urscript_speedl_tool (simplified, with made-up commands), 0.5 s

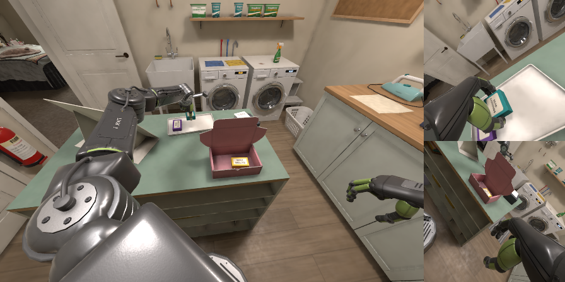R 424 400 152, 1 100 -1, -51 2 86, 49, tips 15 15 125, 24 79 125, 6 79 125, -10 40 66, -22 39 59. L -133 489 732, 0 100 1, 22 0 -98, 50, tips 15 -13 124, 24 -77 125, 6 -77 125, -10 -43 56, -22 -42 51. Base. Head 37 44. Camera 1418, 0 70 72, 100 0 0

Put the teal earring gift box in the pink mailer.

right: speedl(in_tool([0.000, 0.000, 0.000, 0.00, 0.00, 0.00]), a=5)
right: rq_move(123)
right: set_thumb([0.000, 0.000, 0.000])
right: set_index([0.000, 0.000, 0.000])
right: set_middle([0.000, 0.000, 0.000])
right: set_ring([0.000, 0.000, 0.000])
right: set_little([0.000, 0.000, 0.000])
left: speedl(in_tool([0.000, 0.013, -0.012, 0.00, 0.00, 0.00]), a=5)
left: rq_move(163)
left: set_thumb([0.000, 0.000, 0.000])
left: set_index([0.000, 0.000, 0.000])
left: set_middle([0.000, 0.000, 0.000])
left: set_ring([0.000, 0.000, 0.000])
left: set_little([0.000, 0.000, 0.000])
set_base([0.000, 0.000, 0.000])
set_head([0.00, 0.00])
